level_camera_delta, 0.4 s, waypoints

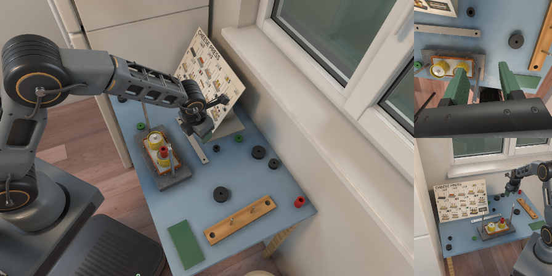R -1 695 524, 15 98 15, 69 0 -73, 50. Base. Camera 965, 2 81 59, 100 -3 0

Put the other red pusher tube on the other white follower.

R502501499500501500500 B587491376
